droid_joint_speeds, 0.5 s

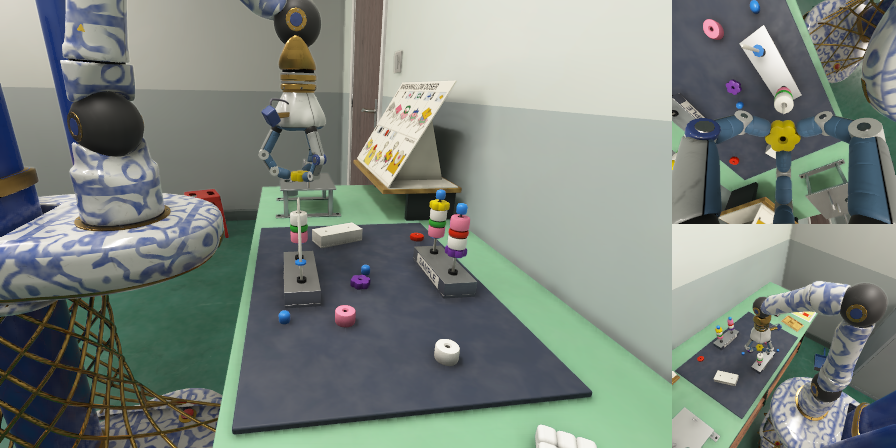R joints 42 4 34 125 -3 52 -125, 390 -52 197, 0 0 -100, -49 87 0, 32, tips 0 -24 132, 21 12 132, -21 12 131. Torso joints 507. Base. Camera 361 -712 353, 14 93 -35, 99 -14 2

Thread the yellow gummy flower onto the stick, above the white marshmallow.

[-0.01, 0.10, -0.03, 0.11, -0.08, -0.19, 0.00, 0.88, 0.000, 0.000, 0.000, 0.000, 0.000, 0.000, 0.000, 0.000, 0.000, 0.000, 0.000, 0.000, 0.000]
